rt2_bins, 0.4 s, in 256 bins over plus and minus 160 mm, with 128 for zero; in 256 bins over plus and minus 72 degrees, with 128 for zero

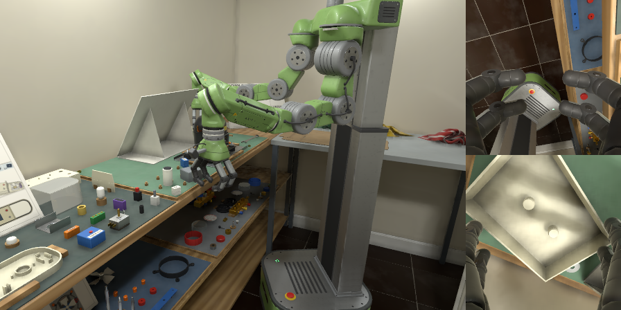R 549 -507 884, 0 0 -100, -1 100 0, 126, tips 19 -74 147, 18 75 147, -18 74 147, -18 -74 146. L 495 389 884, 1 -2 -100, 71 -71 2, 35, tips 18 26 131, 18 -25 131, -18 -26 131, -18 25 130. Base. Camera 525 1252 1248, -10 -95 -29, -100 9 2

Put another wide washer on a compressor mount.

0 120 128 133 128 128 147 0 128 128 128 128 128 128 128 128 128 128 128 128 128 128 128 128 128 128 183 128 128 128 128 128 128 128 128 128 128 128 128 128 128 128
